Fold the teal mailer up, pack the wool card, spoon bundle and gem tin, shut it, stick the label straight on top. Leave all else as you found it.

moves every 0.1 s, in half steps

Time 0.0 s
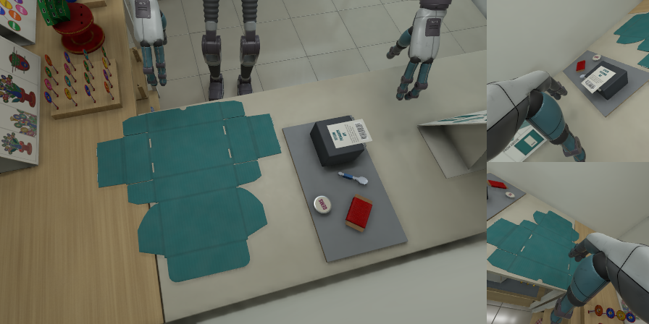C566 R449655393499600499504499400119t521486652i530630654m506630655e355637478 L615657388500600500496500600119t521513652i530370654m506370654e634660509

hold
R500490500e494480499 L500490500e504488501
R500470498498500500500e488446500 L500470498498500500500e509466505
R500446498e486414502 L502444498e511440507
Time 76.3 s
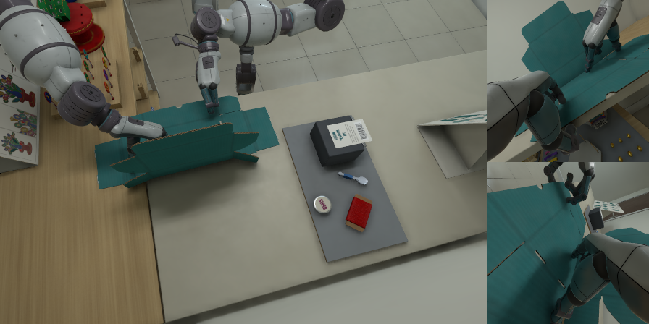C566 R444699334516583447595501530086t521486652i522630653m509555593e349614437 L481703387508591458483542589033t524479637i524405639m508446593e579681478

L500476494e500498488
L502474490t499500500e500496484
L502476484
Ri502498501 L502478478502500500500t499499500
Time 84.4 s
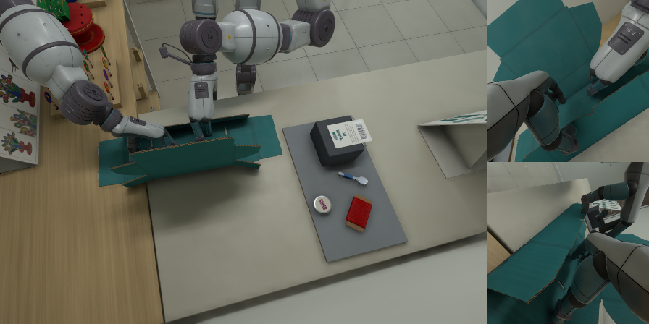C566 R445698334515583447596500527085t521486652i521627654m509555593e349614437 L478687357501600490489510599033t523479638i524405639m508446593e564675449

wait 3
Lt500498500
hold
hold
Rt509512503
hold
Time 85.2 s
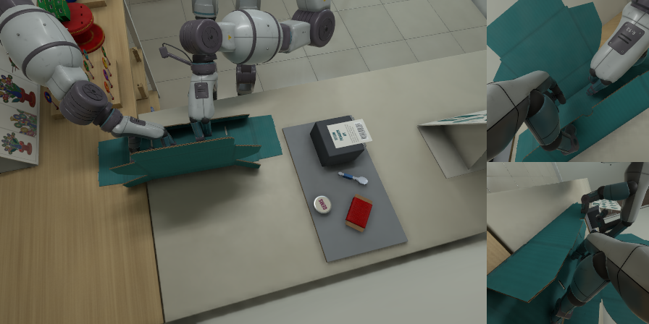C566 R445698334515583447596500527084t521486652i522626654m509555593e349614437 L478687357501600491489510599033t523479638i524405639m508446593e564675449

hold
Rt509512503
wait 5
Lt500498499
hold
hold
Ri506486504 Lt499498500
Lt499499500
hold
Ri505486503
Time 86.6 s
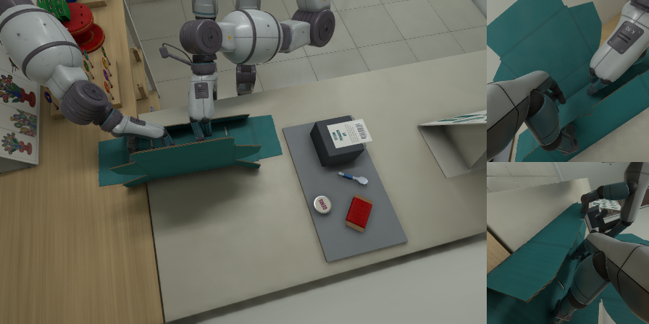C566 R445698334515583447596500527084t522486652i522626654m509555593e349614436 L478687357502600491489510599033t523479637i524405639m508446593e564675449

Rt508512503i505487503
Rt508511503
Rt508510503 L502508490
Ri505486504 L506516476t499499500
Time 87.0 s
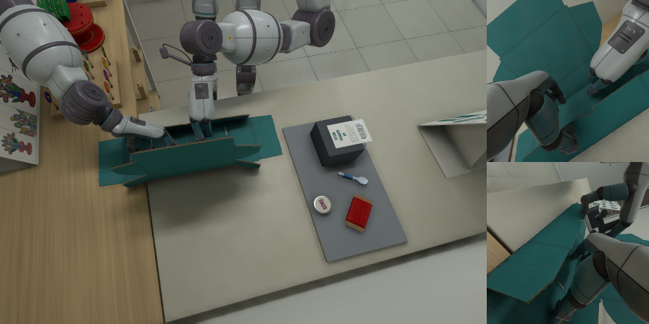C566 R445698334515583447596500527084t522486652i522626654m509555593e349614437 L478688357502600491489510599033t523479637i524405639m508446593e564675449

L510526466502502500500
L508530464
Rt508509502 L506530468t498499500
Ri505487503 L504530472
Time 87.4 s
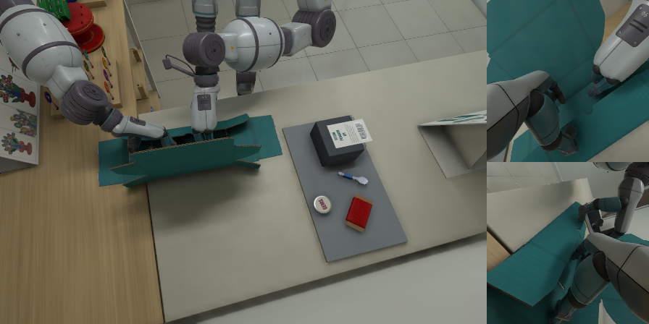C566 R445698334515583447596500527084t522486651i522625654m509555593e350614437 L480692352501600492490508599034t523480638i524405639m508446593e565674448

L504528476
L504526480498500500500t499497501
hold
Rt508508502 L504520486
hold
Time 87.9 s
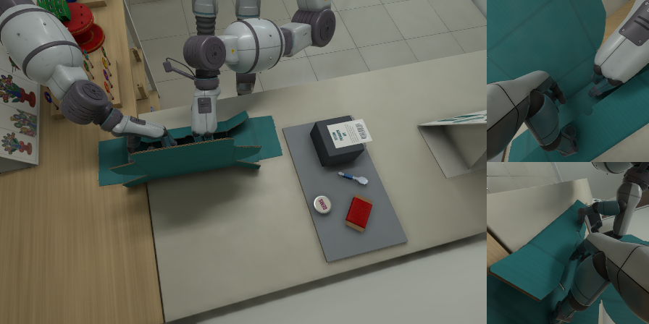C566 R445698334515583447596500527083t521486651i522624654m509555593e350614437 L480692351501600493490507599034t522480637i524405639m508446593e564674448

Rt508507502 Lt500496501
Rt508507502
Rt508506502 Lt500495501
Rt508506501
Rt508505501
Ri506489503 Lt500494500
Rt508505501
Rt507505501 Lt500493500
Rt506505501
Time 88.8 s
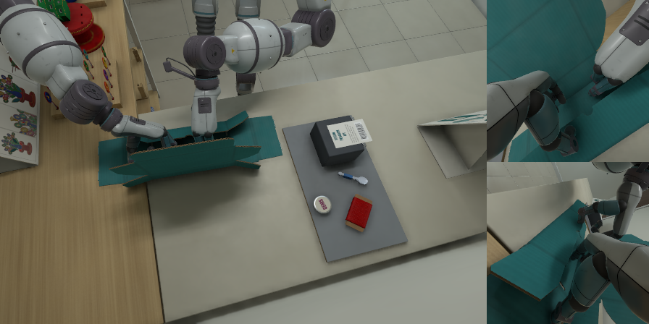C566 R445698334515583446596500527083t521487651i522625654m509555593e350614437 L480692351501600493490507599034t522480637i524405639m508446593e564674448

Rt505505501
Lt501493500
Rt505504500
Lt501492500
hold
Rt506504501
hold
Lt501491499
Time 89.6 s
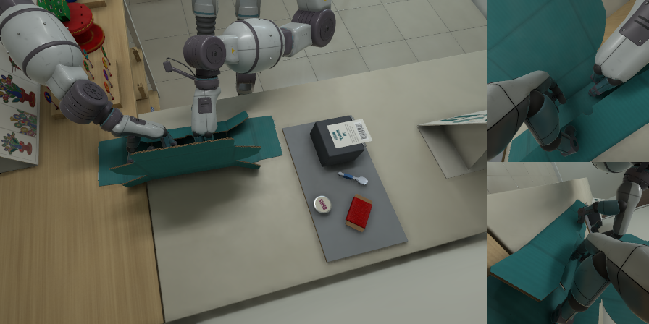C566 R445698334515583446596500527082t520487650i522624654m509555593e349614437 L480692351501600493490507599034t522480637i524405639m508446593e565674448

hold
hold
Lt502491500
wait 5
Ri507489503
hold
Lt501490499
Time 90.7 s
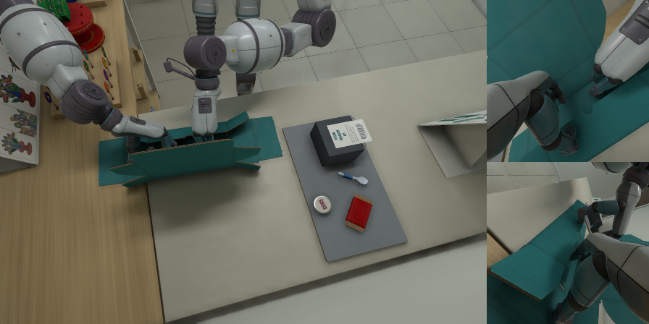C566 R445698334515583446596500526082t520487651i522624654m509555593e349614437 L480693351501600492490508599033t523479637i524405639m508446593e565674448

hold
hold
hold
hold
hold
Ri506489503
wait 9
Lt501490500
Ri506490503
hold
hold
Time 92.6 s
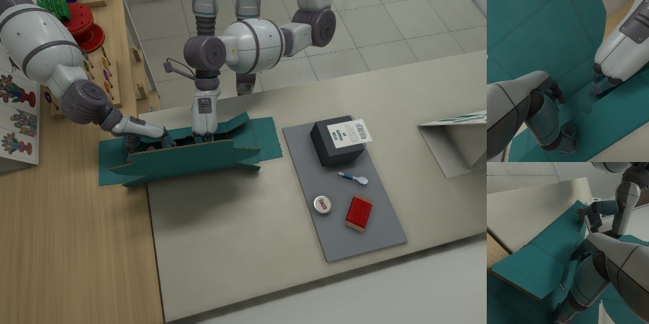C566 R445698334515583446596500526081t520487651i522623655m509555593e349614437 L480693351501600492490508599032t522478636i524405639m508446593e565674448

Ri506491502
hold
Ri506492502
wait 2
Ri506491503
hold
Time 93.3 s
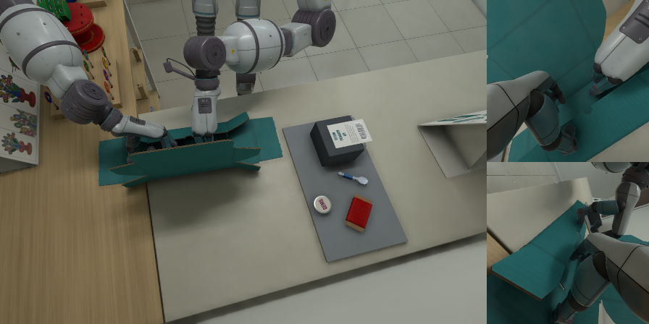C566 R444698334515583446596500526081t520488651i522624654m509555593e349614437 L480693351501600492490508599032t522478636i524405639m508446593e565674448

Ri506490503
Lt501489499
Ri506491502
hold
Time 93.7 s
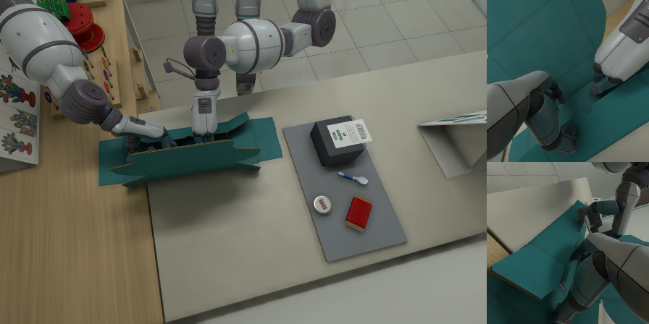C566 R444698334515583446596500526081t520488651i522623655m509555593e349614437 L480693350501600492490508599031t522478636i524405639m508446593e565674448

Lt501490500
hold
hold
Ri506490503
hold
Ri506489503
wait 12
Lt501491500
hold
hold
hold
hold
hold
hold
hold
hold
Lt501491501
hold
hold
hold
hold
hold
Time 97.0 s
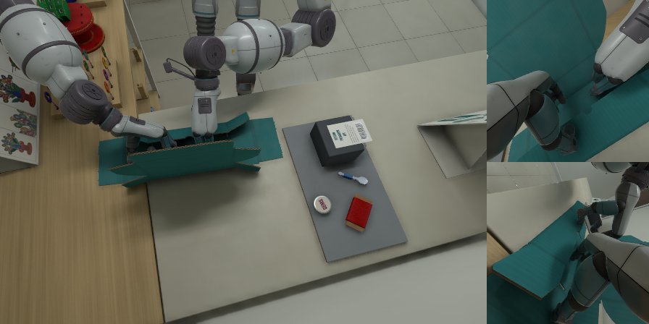C566 R444698334515583446596500526081t520487651i522623655m509555593e349614437 L480693350501600492490508599031t522478636i524405639m508446593e565674448

hold
hold
hold
Lt501492500
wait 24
Lt501493500
hold
L502518486
L502522480
L500522476498502500500e508496494
L498504494e510498498
Ri506491502 L496482520e508504508
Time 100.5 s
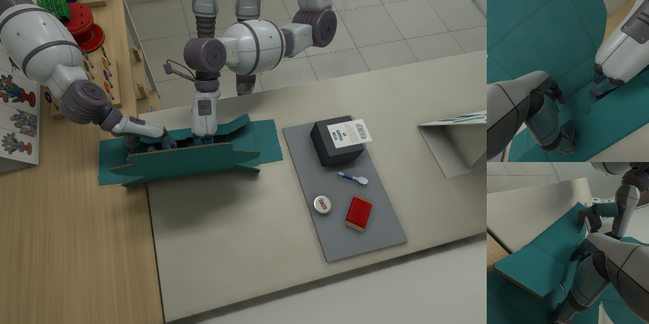C566 R445698334515583446596499526080t520488651i522621655m509555593e349614437 L480693350501600492491508599031t521477636i524405639m508446593e565673446

L489472548496500500500e504510520
L487474564494500500500e506512528
L491492576490500500500t501499500e515516544
L499506574488500500500t498503502i499499502e525518554
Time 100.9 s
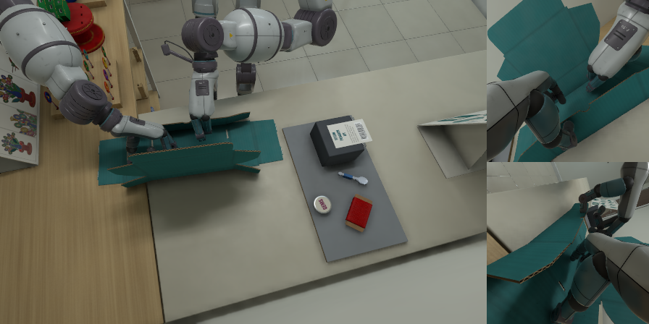C566 R444698334515583447596500527080t521488651i522622655m509555593e349614437 L478688362501599488491512599025t523471636i524405639m508446593e567676452

L509512550490496502500t499508504i499497504e525514548
L520510520496492506500t499508503i499499502
L526508504500490508500t499509507i499497506
R498530502502498502500 L528508500500490508500t499504503i500500501
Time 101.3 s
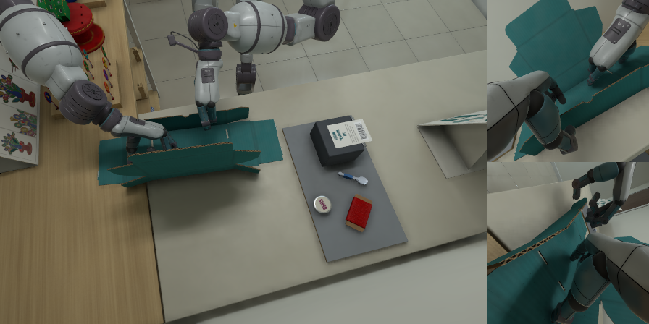C566 R444698334515583447596500527080t521488651i522622655m509555593e349614437 L481689369498598483486517598035t521480641i523402643m508446593e571678461

L528506500500490510500t499505507i499497506
L526504500500490510500t501502504i500500501
L526506500500490510500t501503505i499496506
L526508500500488508500t501500501i500499501
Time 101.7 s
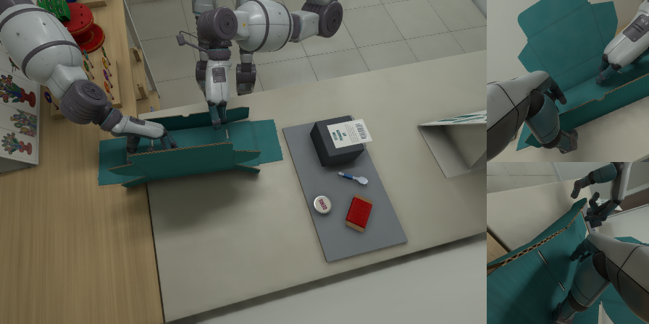C566 R444698334515583446596500526080t521488651i522622655m509555593e349614437 L486689369493598482478516596041t521484648i522400648m508446593e575679466

L528506500500488508500t500502503i499496506e518502520
L528506500500490508500i500500501
L528506498500490510500t497504504i500497504
L528506500502490510500t500502502i500500501
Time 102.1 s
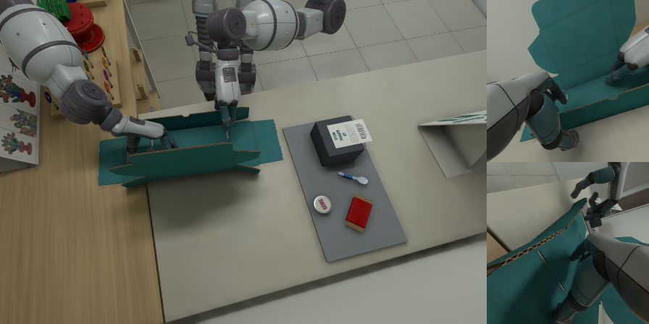C566 R444698334515583446596500526080t521488651i522622655m509555593e349614437 L492690370488597480470515594045t521487651i521397652m508446593e578679471

L526504500500490510500t501504502i500496502
L526504500500490508500t502501501i500500501
L528508500500490508500t500504501i500496501
L528506498500488508500t500500501i500501500
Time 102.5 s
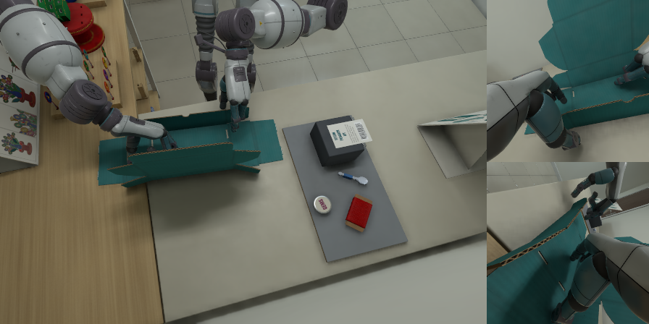C566 R444698334515583446596500526080t521488651i522622655m509555593e349614437 L498690371483596479462513592050t521490653i521394655m508446593e581680476

L528506500500488510500t500503500i500497500e516500522
L526504500500490510500
L526506500500490510500t500506500i500493500
L526506500500490508500t500502500i500498500
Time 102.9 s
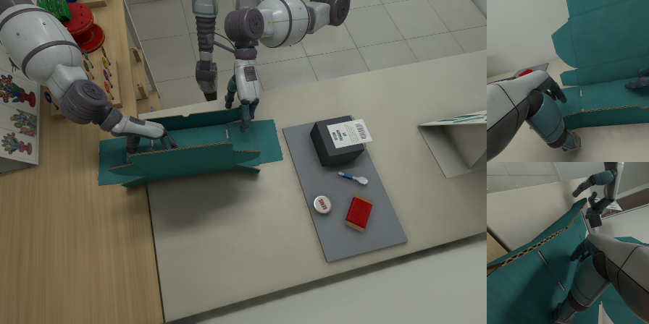C566 R444698334515583446596500526080t521488651i522622655m509555593e349614437 L503690372477595477455511588055t521494653i521390655m508446593e584680481

L528506500500490508500t500504500i500496500
L528504500500490508500
L526506500500488510500t500506500i500494500
L526504500500488510500t500503500i500498500
